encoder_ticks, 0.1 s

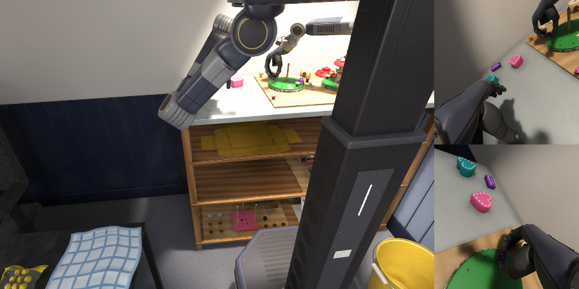R joints 21 81 -92 69 71 -52 19, 616 -29 919, -3 -4 -100, 83 56 -5, 27, tips 15 26 124, 24 68 125, 6 67 125, -10 41 64, -22 40 56. L joints 71 46 -73 130 36 -98 32, 407 234 975, 0 0 -100, -100 0 0, 96, tips 15 12 123, 21 -106 124, 4 -106 125, -13 -107 122, -28 -104 102. Torso joints 585. Base. Camera -532 367 1303, 83 -8 -55, -11 -99 -3
2285,2967,1000,2829,2855,1460,2259,27,15,26,124,24,68,125,6,67,125,-10,41,64,-22,40,56,2859,2566,1216,3531,2457,938,2412,96,15,12,123,21,-106,124,4,-106,125,-13,-107,122,-28,-104,102,585,0,0,2048

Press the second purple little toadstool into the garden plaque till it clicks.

2298,2978,995,2848,2861,1473,2269,18,15,30,124,23,64,125,6,64,126,-10,40,66,-21,39,60,2859,2567,1217,3531,2458,937,2413,96,15,12,123,21,-106,124,4,-106,125,-13,-107,122,-28,-104,102,585,0,0,2048
